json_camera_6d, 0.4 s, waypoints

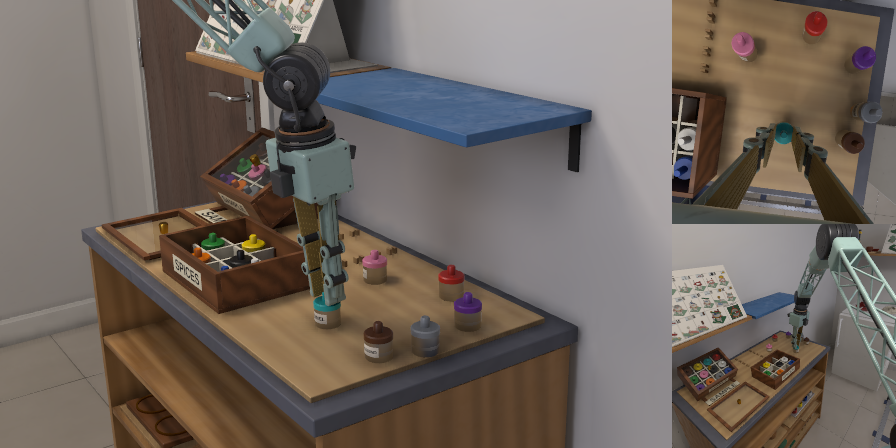R -15 96 1507, 12 92 38, 54 26 -80, 33. Base. Camera 1480, -4 -94 -33
{"arm": {"position": [-0.015, 0.096, 1.507], "rotation": [0.835, -0.300, 0.461, 0.537, 0.259, -0.803], "gripper": 0.033}, "base": [0.000, 0.000, 0.000]}

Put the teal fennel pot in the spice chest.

{"arm": {"position": [-0.015, 0.096, 1.507], "rotation": [0.835, -0.300, 0.461, 0.536, 0.258, -0.803], "gripper": 0.000}, "base": [0.000, 0.000, 0.000]}
